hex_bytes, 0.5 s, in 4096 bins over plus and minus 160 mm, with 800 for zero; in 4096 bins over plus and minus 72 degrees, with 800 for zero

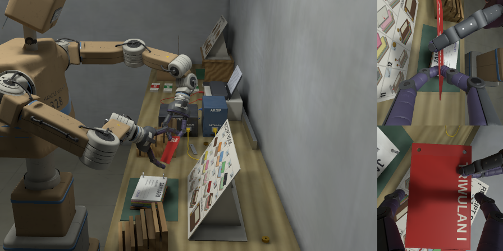R -56 665 1414, 69 55 47, 35 -82 45, 119, tips 0 -68 146, 0 67 146. L -48 648 1475, -22 77 -60, -93 -35 -11, 0, tips 0 6 144, 0 -5 145. Base. Camera 859, 1 37 93, 100 -2 0

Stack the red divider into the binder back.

7FC7FD7FF7F07FA7FA3FE80089C80A800766801800800800800800800FFF800800800800800800800800800
